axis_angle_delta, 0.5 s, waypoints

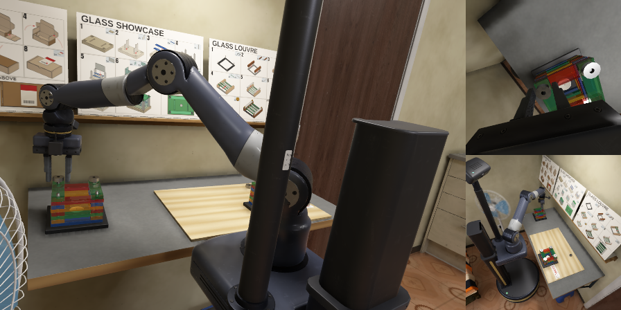R 518 423 111, 0 1 -100, -24 -97 -1, 36. Base. Camera -428 488 463, 80 -54 -26, -52 -84 14

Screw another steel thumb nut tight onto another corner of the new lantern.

position: 0.0 0.0 0.0; rotation: 0.02 -0.19 0.98 1.2; gripper: 1.9
base: 0.0 0.0 0.0
